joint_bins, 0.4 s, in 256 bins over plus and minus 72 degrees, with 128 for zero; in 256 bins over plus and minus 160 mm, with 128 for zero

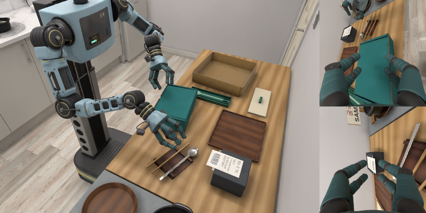R joints 14 16 -9 102 -11 -52 -150, 645 -292 137, 89 -19 -41, -40 9 -91, 24, tips 18 -20 131, 19 20 131, -19 20 131, -19 -20 131. L joints 35 36 -54 126 -146 62 -115, 460 -13 154, 52 -57 -63, -81 -11 -57, 53, tips 19 35 131, 19 -35 131, -19 -35 131, -19 35 131. Torso joints 751. Base. Camera 810 -779 730, -33 69 -65, 90 43 0

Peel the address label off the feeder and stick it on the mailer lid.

148 135 112 101 143 145 128 54 128 128 128 128 128 128 128 128 128 128 128 128 128 128 128 128 128 128 128 123 128 128 128 128 128 128 128 128 128 128 128 128 128 128 128 128
